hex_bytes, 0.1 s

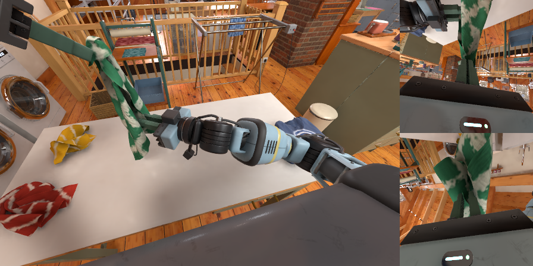R -155 280 282, -93 11 36, -37 -1 -93, 13. L -201 92 257, 37 70 61, -84 -4 55, 3. Base. Head -15 50. Camera 1315, 0 77 64, 100 0 0

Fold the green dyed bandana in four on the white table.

805805819800800800E22800800800800800800F37800800800800800
